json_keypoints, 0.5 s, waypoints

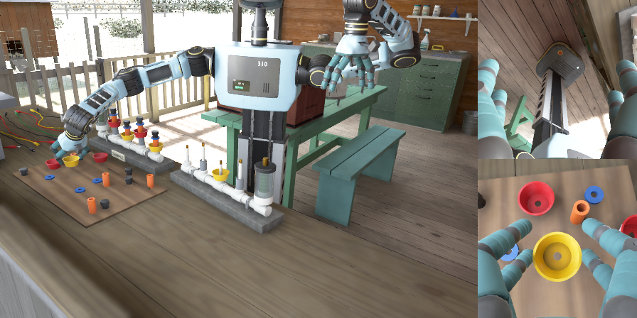R 475 -554 953, -31 -58 -75, -88 47 0, 49, tips 18 -33 131, 19 32 131, -19 33 131, -19 -33 131. L 349 339 1254, 0 0 -100, 64 -77 0, 112, tips 19 66 131, 19 -66 131, -19 -66 131, -19 66 131. Base. Camera 1413 355 1465, -88 -27 -40, -31 95 3
{"right": {"points": [511.8, -484.6, 1044.0, 505.0, -570.1, 953.3, 444.3, -538.0, 953.6], "thumb": [18.4, -32.6, 131.2], "index": [18.6, 32.3, 130.9], "middle": [-18.6, 33.0, 131.2], "ring": [-18.6, -33.2, 131.2]}, "left": {"points": [349.0, 339.0, 1374.3, 391.4, 288.5, 1254.3, 306.9, 389.5, 1254.3], "thumb": [18.6, 66.1, 131.0], "index": [18.6, -66.1, 131.1], "middle": [-18.6, -66.1, 131.1], "ring": [-18.6, 66.1, 131.0]}, "base": [0.0, 0.0, 0.000]}

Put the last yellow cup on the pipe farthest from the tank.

{"right": {"points": [489.1, -408.6, 1069.0, 528.4, -484.4, 977.9, 459.6, -489.3, 978.5], "thumb": [18.4, -33.0, 131.8], "index": [18.6, 32.7, 131.0], "middle": [-18.6, 30.6, 131.0], "ring": [-18.6, -30.7, 131.2]}, "left": {"points": [348.8, 339.3, 1374.3, 391.2, 288.7, 1254.4, 306.7, 389.7, 1254.2]}}
